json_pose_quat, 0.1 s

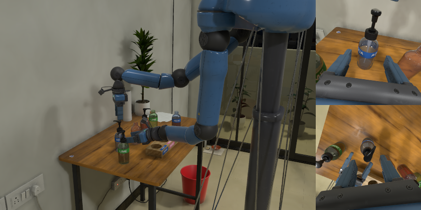R 616 48 954, 0 0 -100, 67 -74 0, 56. L 558 48 839, 96 0 -29, 0 -100 0, 78. Base. Camera -238 1370 1500, 41 -86 -30, -90 -43 1
{"right": {"position": [0.616, 0.048, 0.954], "rotation": [0.000, -0.934, -0.358, 0.000], "gripper": 0.056}, "left": {"position": [0.558, 0.048, 0.839], "rotation": [0.002, -0.804, 0.000, -0.594], "gripper": 0.078}, "base": [0.000, 0.000, 0.000]}

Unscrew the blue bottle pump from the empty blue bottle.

{"right": {"position": [0.614, 0.050, 0.929], "rotation": [0.000, -0.933, -0.359, 0.001]}, "left": {"position": [0.581, 0.049, 0.831], "rotation": [0.000, -0.807, -0.001, -0.591]}}
